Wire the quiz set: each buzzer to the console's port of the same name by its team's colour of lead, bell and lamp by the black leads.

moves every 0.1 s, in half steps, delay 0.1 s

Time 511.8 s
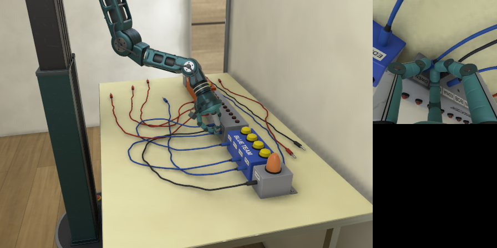C527 R523647529525597507462503592005t500483652i508504649m494504650e444574565

R533492503
R528496503
R520498502
R513500501
R509502501
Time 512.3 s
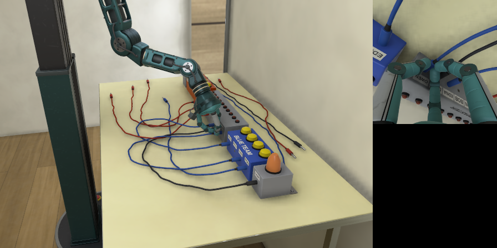C527 R524648529527596507462504592005t500483652i507504648m493504650e443574565

R506502501
hold
hold
R503500502500500500500t500517492i486492490m515491488
R501500503t500499500i499500500m501500500
R499500502500498500500i501501500m499500500
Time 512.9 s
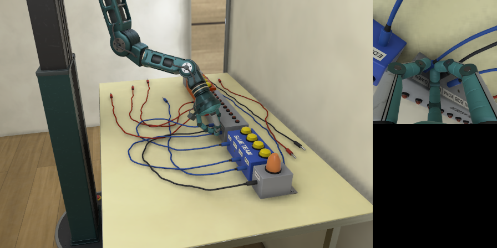C527 R523648529528596507462505592006t500483653i507504648m493504650e442574565

R496498500t500499500i502501500m498501500
R491496499t500499500i502501500m497501500
R486490501t500498499i503502500m497502500
R475478511498494503500t500497499m497502500
R463468527499486506500i503502501m496502501
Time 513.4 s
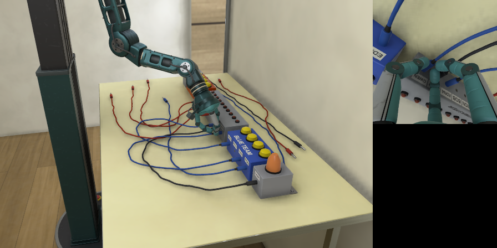C527 R521646529527596507461505592012t500479652i510506649m490506650e438575567

R453466556498474508500t500499500i505503502m493504501
R446472582497464510500i506503503m493504502
R444480602495458509500i505503502
R446488610497454510500i504502502m497502501
R450494612498452508500
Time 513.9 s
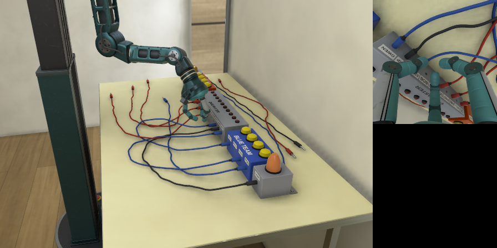C527 R508639548518598509436504577024t500478652i516509651m483510652e421576573

R451496613496452507500
R451498613496452507500
R450498615496450507500
R452500616497450505500
R454502617495448504500
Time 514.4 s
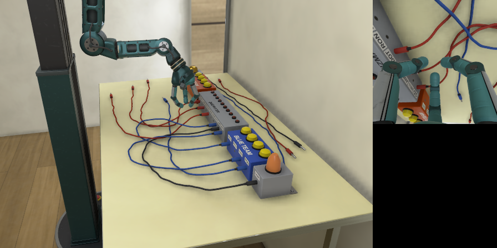C527 R495638578507599510409502542026t500478652i518510652m482511652e409574569

R452504616495448504500
R451504618495448504500
R451506618493446503500
R451508613493446503500
R457514600493450503500
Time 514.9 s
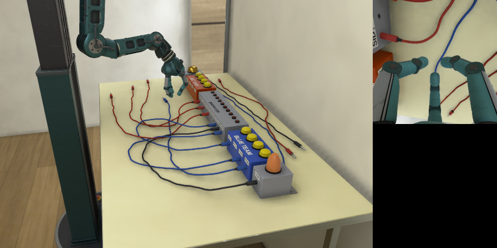C527 R482639607501600504400501495026t500478652i518510652m482511652e414575562

R463518582495456501500
R473522561497464501500
R481526540498472499500
R490518520
hold
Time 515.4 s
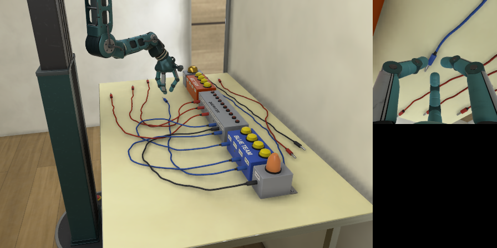C527 R474644624500600499407500463026t500478652i518510652m482511652e420575564

hold
hold
R497524498500498500500
R495548497502498501500
R495550497
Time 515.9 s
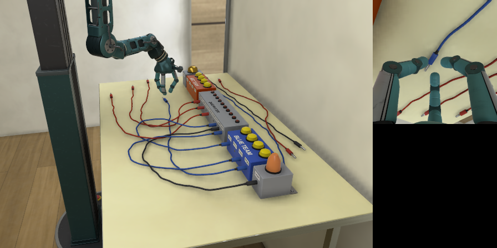C527 R473647624500600499407500462026t500478652i518510652m482511652e420576565

R498538499
R500526500
R500516500
R500508500
hold
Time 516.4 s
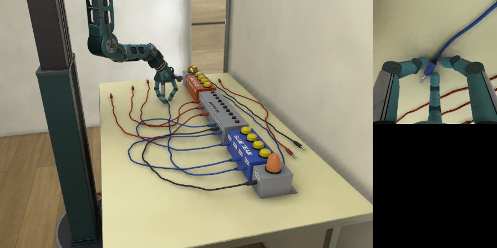C527 R473655624500600500407500462026t500478652i518510652m482511652e421576566

hold
hold
Rt500505500i496498500m504498500
hold
Rm504498500
Rt500505500i496498500m504498500
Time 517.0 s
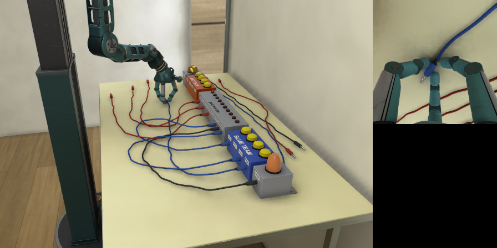C527 R473656624500600500407500462019t500482652i515509652m484509653e421576566

Rt500499500i496498500m501500500
Rt500499500i496498500
Ri496498500
Ri496498500
Rt500502499i499499499m502499499
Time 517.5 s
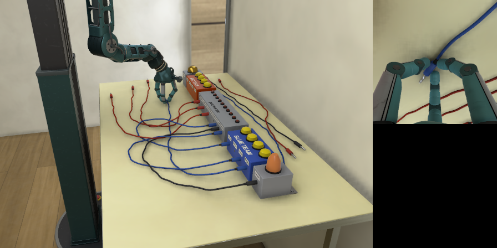C527 R473656624500600500407500462016t500481653i511506653m485509653e421576566

Rt500510495i489493492m513493493
Rt500515493i483490488m519489489
Rt500516493i482490488m518490489
Rt500518491i481489486m517490488
Rt500521488i478487483m520489485
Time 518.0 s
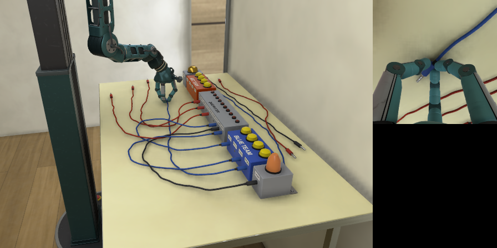C527 R473656624500600500407500462006t500483652i507504650m492505649e421576566

Rt500522488i478487483m520488485
Rt500523487i478487482m521488484
Ri477487482
R500490500t500524487i477486481m522487483
R501472498500504500500
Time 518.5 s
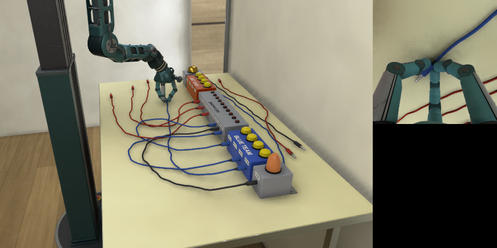C527 R473655624500600500407500462005t500483652i506503650m493504649e421576566

R502450492500512500500t500524486m522487482
R506426482500522500500
R513416463501534498500t500526485i475486479m524486480
R522416436500548500500t500528483i472484475m526485477
R531430413500558500500t500530481i471483473m528484474
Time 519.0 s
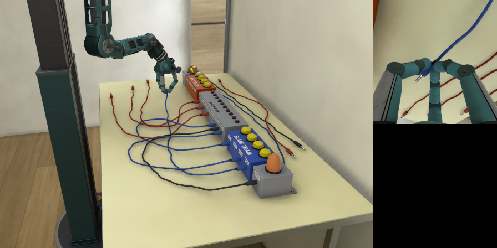C527 R475639618501600501402501481005t500483652i506503649m493504649e417575561

R537452399500564500500
R540476389498566499500m528484475
R545492385498568499500
R548506384498568499500
R550518385498566499500
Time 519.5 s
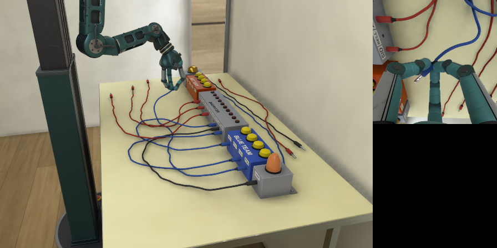C527 R485630591501600502408500538004t500483652i505503649m493504649e411574565

R553530387498566499500
R557540392498566499500
R558548406498562499500
R556554429498554499500
R548554454498542499500
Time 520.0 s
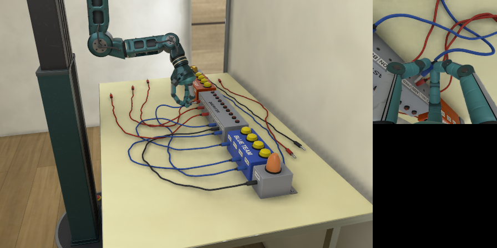C527 R498639564502600502443500582004t500483652i505503649m493504649e424576572

R539548477497530498500
R526534492497518498500
R513516498498508499500
hold
hold
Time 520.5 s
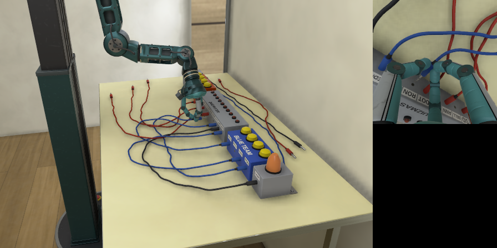C527 R506648560503600500461501592004t500483652i505503649m493504649e433576572

hold
R505500503501498503500
R513502505500496504500
R516500505
R514500504
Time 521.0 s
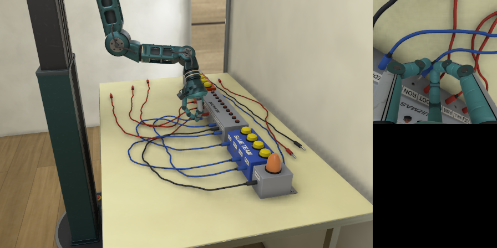C527 R507648560501600500459500591004t500483652i505503649m493504649e436575573

R514500504
R514500504
R510500503
hold
hold
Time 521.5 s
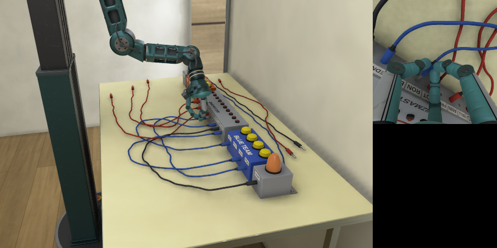C527 R510648561501600500459501591004t500483652i505503649m493504649e439575573

hold
R504500500504500489500
R508500502507500476500
R512498503507500469500
R516496505507498469500
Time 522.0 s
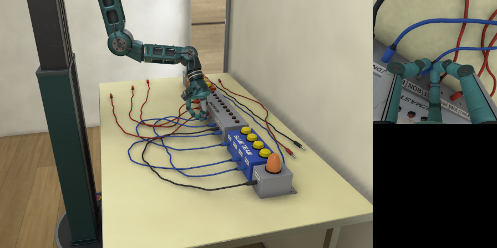C527 R511649561511599503460502591004t500483652i505503649m493504649e433576572

R523494504506498471500
R531490507506500474500
R531492507504500481500
R537488508503500483500
R543486509
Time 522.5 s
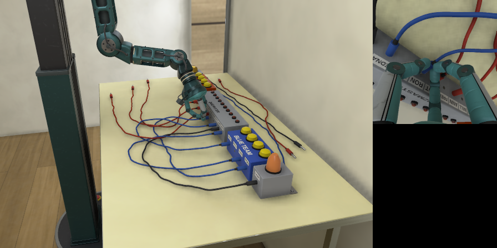C527 R513648562528596507460505591004t500483652i505503649m494504649e427576572

R548488510
R542492508501500498500
R535492507500500500500
R534494506501498498500
R531496507500498496500
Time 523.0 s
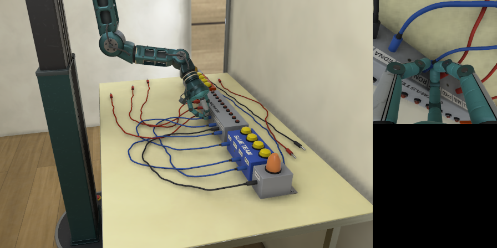C527 R515648562527596506460505592004t500483652i506503650m494504649e430576572

R526498504500500496500
R520500502
R511502502
R504502500
R504504500
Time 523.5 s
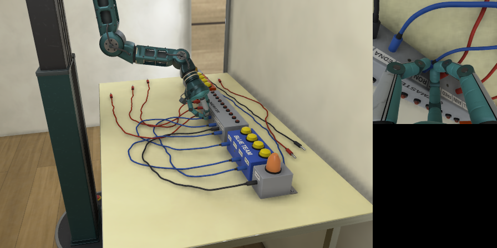C527 R515648562527596506460505591004t500483652i505503650m494504649e429576572

hold
hold
R502502501t500516492i484491488m515491489
R499500502t500499500i499500500m501500500
R497500501i501500500m499500500
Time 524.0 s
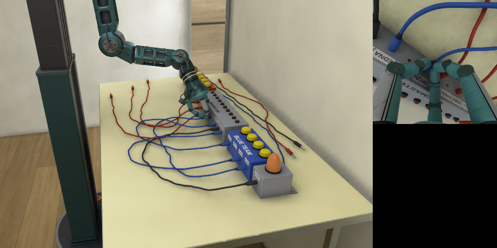C527 R515648562528596507460506591004t500483652i505503650m494504649e428576572

R496500500t500499500i502501500m498501500
R491496499t500499500i502501500
R484490500499500502500t500498500i502501500m498501500
R473476507494500506500t500496499i509505501m493504501
R458466519489500510500t500497500i509505502m492505502
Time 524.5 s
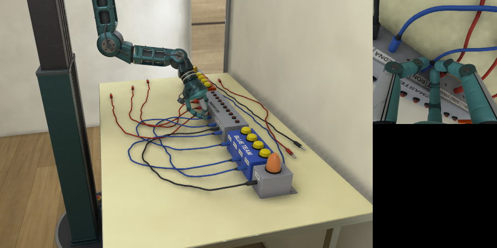C527 R513646562528596506460506591011t500479653i508505650m491505650e425576572

R437466539488492512500t500499500i509505502m492504502
R417472558487484513500t500502501
R405478569488476512500t500502500m497502501
R403484573492472509500
R402490574495468509500
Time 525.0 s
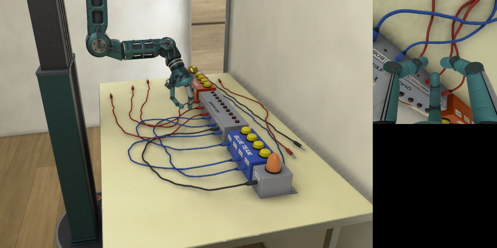C527 R493639575518598498448512585025t500478653i518510652m482510652e412575566

R404492576497466510500
R403496577497464510500
R401498576497464510500
R401498576498464508500
R401498576498462508500
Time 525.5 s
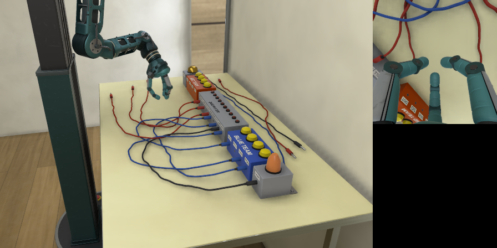C527 R467637595512599497424511565026t500479652i518510652m482511652e415573551

R401500576498460508500i501500500
R398502577499460509500
R398502577499460509500
R397502576498460508500
R397504576498458508500
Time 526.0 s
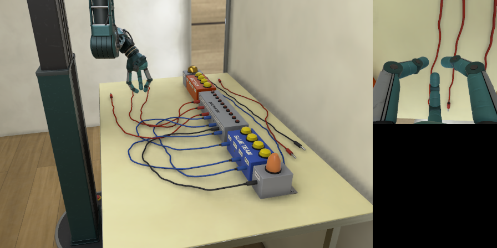C527 R442636614508600498406508534026t500479652i519511652m482511652e428575557

R398506574498456508500
R397510571498456508500
R399512568500456507500
R411514559500458507500
R427518548500462507500
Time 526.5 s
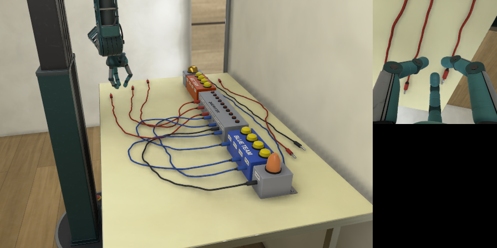C527 R415639632504600499400504496026t500479652i519511652m482511652e424576574

R450526533500468507500
R470530519501474505500
R488520509502486504500
R496506502
hold
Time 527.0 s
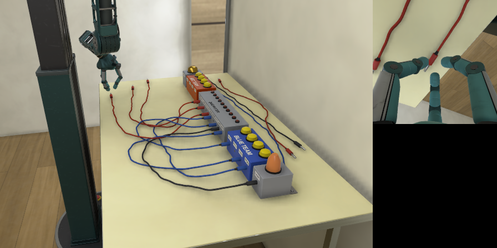C527 R406644639500600499403500474026t500479652i519511652m482511652e422576578

hold
R496524500
R492546498500502500500
R494548499
R498538499
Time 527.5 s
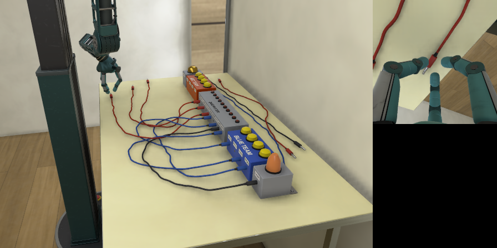C527 R405650638500600500403500475026t500479652i519511652m482511652e421576580

R500526500
R500516500
R500508500
hold
hold
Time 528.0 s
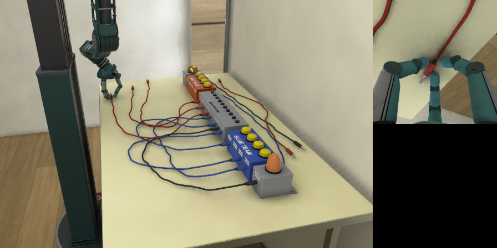C527 R405655638500600500403500475026t500479652i519511652m482511652e420575581

hold
Rt500505500i496498500m504498500
hold
Rt500505500
Rt500505500i496498500m504498500
Rt500499500i496498500m499500500
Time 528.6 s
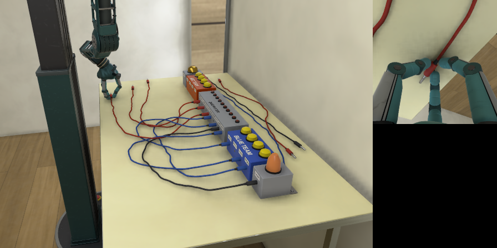C527 R405655638500600500403500475018t500484653i515509652m484509653e420575581

Rt500499500i496498500
Ri496498500
Ri496497500
Rt500501500i499500500
Rt500512494i486492491m515492492
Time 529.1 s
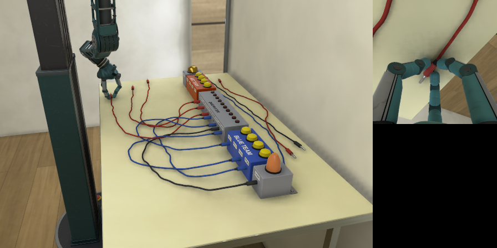C527 R405655638500600500403500475016t500482653i511506653m484509652e420575581

Rt500524487i474485479m528484481
Rt500530481i466480469m534480472
Ri470483472m529483475
hold
Ri472484474m526485477
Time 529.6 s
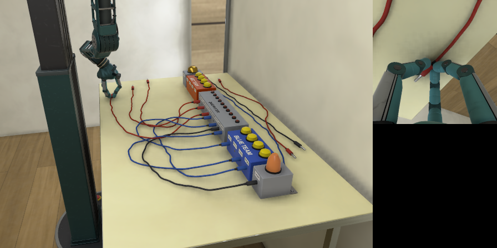C527 R405655638500600500403500475004t500483652i505503649m493504649e420575581

hold
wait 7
R500498500
R505484499500504500500
R514468497500510500500
R535452493500520500500
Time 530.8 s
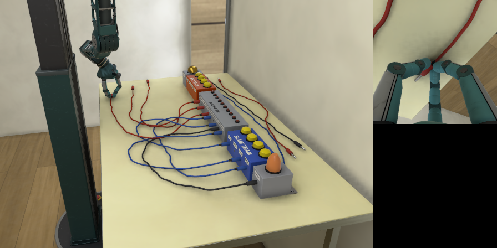C527 R405654638500600500403500476004t500483652i504502649m493504649e420575580

R559446486501530498500
R587452482501540498500
R609466477501548498500
R622478475501552498500
R625488474501552498500
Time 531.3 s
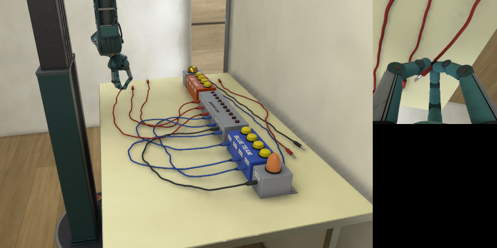C527 R426642634500600501400500510004t500483652i504502649m493504649e426576571

R625494474501552498500
R626498472500554496500
R627502473500554496500
R626504475499556497500
R625508477499558497500
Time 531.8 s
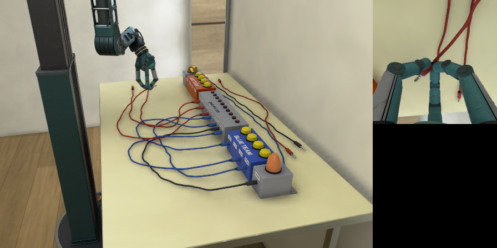C527 R458641626501600501416500555004t500483652i504502649m493504649e426576573

R624510479499558497500
R611516482500552496500
R593522488499546497500
R566526495499538497500
R547524500499528497500
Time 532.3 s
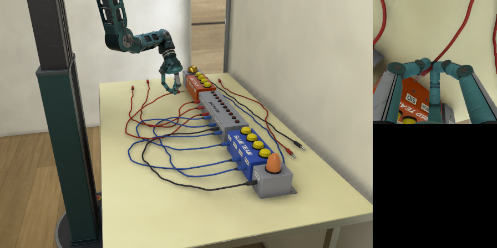C527 R486645622502600501450501587004t500483652i504502649m493504649e437574587

R523516500501514498500
R509506501
hold
R500500500498500499500
hold
